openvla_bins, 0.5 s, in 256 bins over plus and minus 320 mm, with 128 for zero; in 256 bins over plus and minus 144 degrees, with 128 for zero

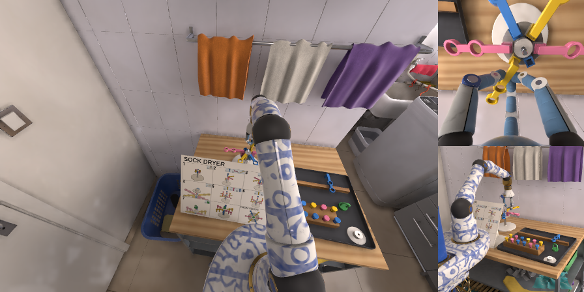R 186 -17 881, 4 67 74, -78 -44 44, 6, tips 0 -19 146, 6 4 146, -5 4 146. Base. Camera 797, 0 -67 -74

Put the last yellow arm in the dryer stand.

128 131 131 128 128 128 8 128 128 128 128 128 128 128 128 128 128 128 128
